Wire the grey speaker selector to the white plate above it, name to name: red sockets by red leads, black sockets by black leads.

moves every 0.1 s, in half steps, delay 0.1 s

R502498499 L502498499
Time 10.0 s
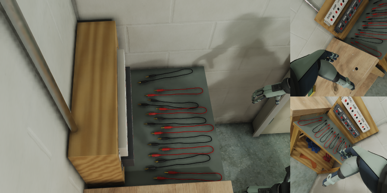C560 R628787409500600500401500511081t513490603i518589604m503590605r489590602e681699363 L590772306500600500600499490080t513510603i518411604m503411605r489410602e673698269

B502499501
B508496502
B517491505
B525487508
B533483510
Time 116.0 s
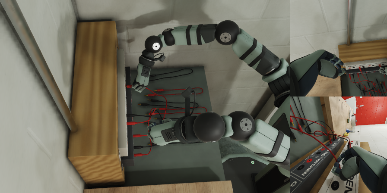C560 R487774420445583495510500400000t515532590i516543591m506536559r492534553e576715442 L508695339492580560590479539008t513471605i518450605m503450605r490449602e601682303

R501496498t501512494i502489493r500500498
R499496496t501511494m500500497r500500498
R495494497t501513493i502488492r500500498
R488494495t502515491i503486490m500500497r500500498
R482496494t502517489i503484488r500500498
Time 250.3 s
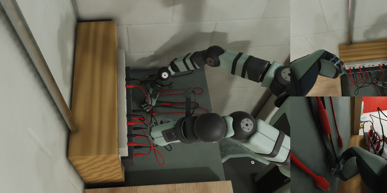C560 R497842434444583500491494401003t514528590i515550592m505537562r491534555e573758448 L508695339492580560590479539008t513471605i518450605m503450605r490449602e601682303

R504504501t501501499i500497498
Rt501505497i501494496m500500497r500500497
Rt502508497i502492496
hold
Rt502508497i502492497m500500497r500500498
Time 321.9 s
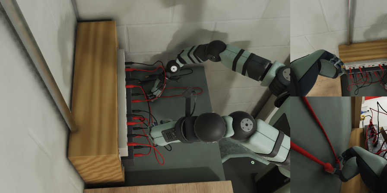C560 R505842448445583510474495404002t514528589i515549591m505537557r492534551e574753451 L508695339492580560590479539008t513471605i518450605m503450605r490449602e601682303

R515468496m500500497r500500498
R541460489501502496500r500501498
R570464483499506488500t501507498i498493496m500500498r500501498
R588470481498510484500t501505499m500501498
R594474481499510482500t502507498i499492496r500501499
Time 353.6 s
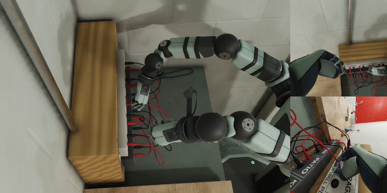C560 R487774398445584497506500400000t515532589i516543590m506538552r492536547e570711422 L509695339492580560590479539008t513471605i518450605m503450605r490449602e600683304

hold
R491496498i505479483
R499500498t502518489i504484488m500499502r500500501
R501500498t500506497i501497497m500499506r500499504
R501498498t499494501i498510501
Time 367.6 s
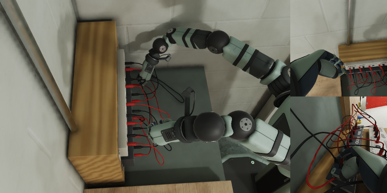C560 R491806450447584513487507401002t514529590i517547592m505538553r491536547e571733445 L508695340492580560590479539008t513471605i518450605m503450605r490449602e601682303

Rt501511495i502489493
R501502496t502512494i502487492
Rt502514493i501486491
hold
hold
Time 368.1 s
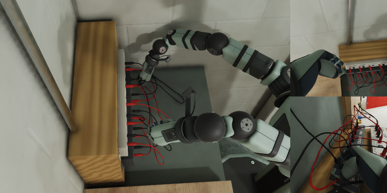C560 R491808450446583513487507401001t514529590i516547592m505538553r491536547e571736446 L508695339492580560590479539008t513471605i518450605m503450605r490449602e601683303

hold
R500498492493498496500
R499496490487498491500
R498494494492500494500
R500494494498500499500
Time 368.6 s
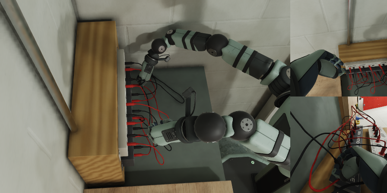C560 R491808450449586508488502401001t513529590i516546592m505538553r491536547e572742449 L508695340492580560590479539008t513471605i518450605m503450605r490449602e601683304

hold
hold
hold
hold
R500496494509500494500
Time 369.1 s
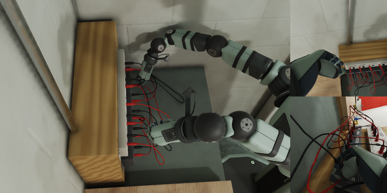C560 R491807450450586507488501401001t513529590i517546592m505538553r491536547e573743449 L508695339492580560590479539008t513471605i518450605m503450605r490449602e601683303

R502494493516502490500
R502492493512502493500
hold
hold
hold
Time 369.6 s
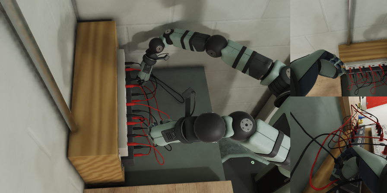C560 R491807450455588514488509401001t513529590i516546592m505538553r491536547e571740446 L508695339492580560590479539008t513471605i518450605m503450605r490449602e601683303

hold
hold
R498496494
R497498495
R492498494
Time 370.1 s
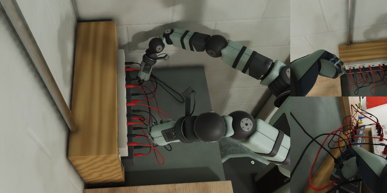C560 R491807450455588514488509401001t513529590i517546592m505538553r491536547e571740446 L508695339492580560590479539008t513471605i518450605m503450605r490449602e601683303

R488498493
R505498495
hold
hold
hold
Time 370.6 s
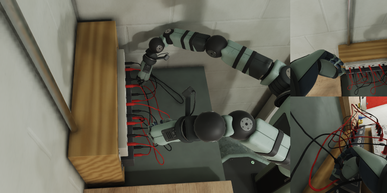C560 R491807450455588513488509401001t513529590i517546592m505538553r491536547e571741446 L508695340492580560590479539008t513471605i518450605m503450605r490449602e601683304

hold
hold
hold
hold
hold
R500496494
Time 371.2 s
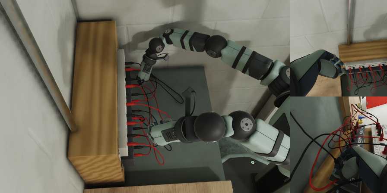C560 R491807450455588514488509401001t513529590i517546592m505538553r491536547e571740446 L508695339492580560590479539008t513471605i518450605m503450605r490449602e601683303

R498496494
R494496493
R490498492
R503498497
R505498497
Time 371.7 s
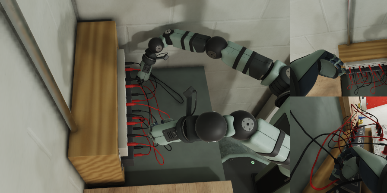C560 R491807450455588513488509401001t513529590i517546592m505538553r491536547e571743447 L509695340492580560590480539008t513471605i518450605m503450605r490449602e601683303

hold
hold
hold
hold
hold
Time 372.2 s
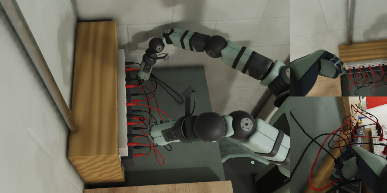C560 R491807450455588513488509401001t513529590i517546592m505538553r491536547e571741446 L508695339492580560590479539008t513471605i518450605m503450605r490449602e601683303

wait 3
R500498494
R498498494
R494498493
R488498493
R503498497
hold
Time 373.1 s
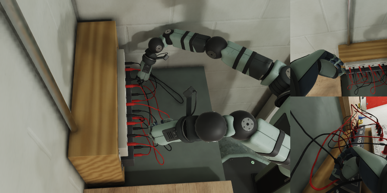C560 R491807450455588513489509401001t513529590i517546592m505538553r491536547e571744447 L509695340492580560590480539008t513471605i518450605m503450605r490449602e601683303

hold
hold
hold
hold
hold
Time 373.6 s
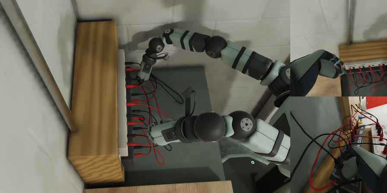C560 R491807450455588513488509401001t513529590i517546592m505538553r491536547e571742446 L508695339492580560590479539008t513471605i518450605m503450605r490449602e601683303

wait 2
R507496494
R511494495
Rt503512494i501488492
Rt503511495i501489493
R507496496t502507498i500493496r500500499
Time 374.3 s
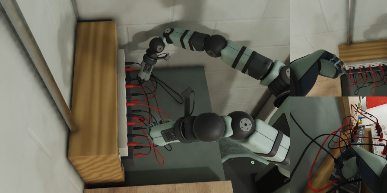C560 R491806450455588514488509401001t513529590i517546592m505538553r491536547e571739446 L508695339492580560590479539008t513471605i518450605m503450605r490449602e601683303

hold
hold
hold
hold
R505498497
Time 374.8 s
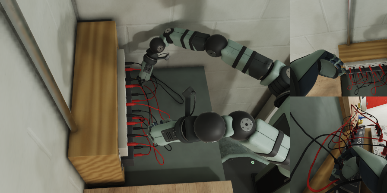C560 R492806450455588514488509401002t513528591i515547593m505538553r491536546e571738446 L508695339492580560590479539008t513471605i518450605m503450605r490449602e601682303

R508498498
hold
hold
hold
hold
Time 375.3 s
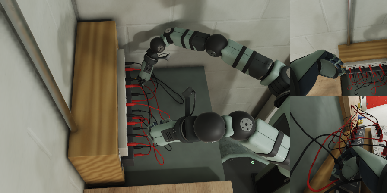C560 R492806450455588514488509401002t513528591i515547593m505538553r491536546e571738446 L508695339492580560590479539008t513471605i518450605m503450605r490449602e601682303

Re502496501
Re507484504
Re509484512
Re511486511
R503496497e512488515
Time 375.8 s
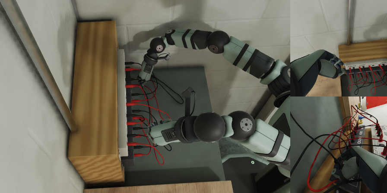C560 R492806450455588514488509401002t513528591i515547593m505538553r491536546e572735447 L508695339492580560590479539008t513471605i518450605m503450605r490449602e601682303

Re512492515
Re514494515
R503496497
hold
hold
